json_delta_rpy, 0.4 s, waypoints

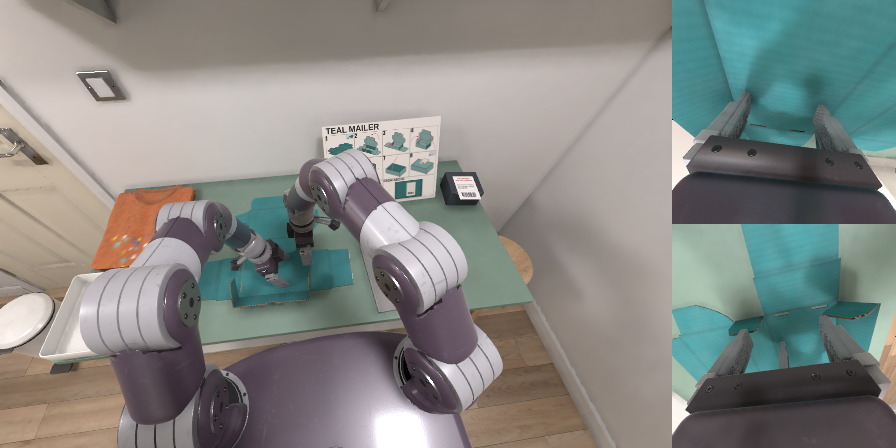R 464 -1 96, 0 0 -100, -100 8 0, 94. L 437 83 19, -3 -36 -93, 100 -7 0, 88. Base. Head -10 54. Camera 8 -13 839, 57 -10 -81, -17 -98 0

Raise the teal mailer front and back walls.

{"right": {"position": {"x": 60.8, "y": -4.0, "z": -17.2}}, "left": {"position": {"x": -0.9, "y": -0.7, "z": -13.4}, "rotation": {"roll": 0.0, "pitch": 0.3, "yaw": 0.0}, "grip": 0.94}}
